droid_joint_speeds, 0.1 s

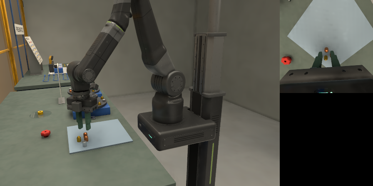R joints -14 32 108 -1 40 -36, 446 25 58, 0 -1 -100, -77 64 -1, 26. Torso joints 480. Base. Camera 503 847 417, -33 -90 -27, -94 34 -2

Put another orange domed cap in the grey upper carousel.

[0.00, 0.00, 0.00, 0.00, 0.00, 0.00, 0.77, 0.000, 0.000, 0.000, 0.00]
